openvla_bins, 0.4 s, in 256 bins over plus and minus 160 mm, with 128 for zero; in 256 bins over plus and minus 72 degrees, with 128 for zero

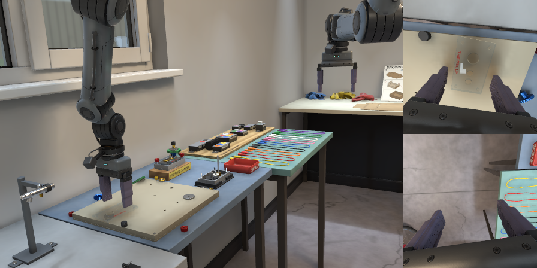R 460 -156 1255, 5 98 21, -91 -4 40, 94. L -235 182 1030, 5 98 21, -80 -9 60, 75. Base. Camera 1239, -6 -98 -21

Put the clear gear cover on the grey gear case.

128 128 128 128 128 128 255 124 132 125 128 128 128 205 128 128 128
